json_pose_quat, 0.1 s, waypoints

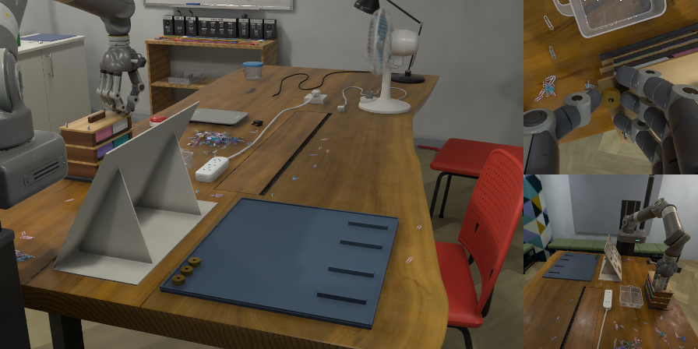R 753 147 176, 0 0 -100, -93 37 0, 21, tips 0 -23 177, 30 14 177, 0 21 178, -30 15 177. Base. Camera -765 -788 609, 89 30 -35, 32 -95 0
{"arm": {"position": [0.753, 0.147, 0.176], "rotation": [0.001, -0.560, 0.829, 0.000], "gripper": 0.021, "thumb": [0.000, -0.023, 0.177], "index": [0.030, 0.014, 0.177], "middle": [0.000, 0.021, 0.178], "ring": [-0.030, 0.015, 0.177]}, "base": [0.000, 0.000, 0.000]}

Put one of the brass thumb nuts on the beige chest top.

{"arm": {"position": [0.753, 0.148, 0.175], "rotation": [0.001, -0.569, 0.822, 0.000], "gripper": 0.005, "thumb": [0.000, -0.020, 0.175], "middle": [0.000, 0.018, 0.177]}, "base": [0.000, 0.000, -0.001]}
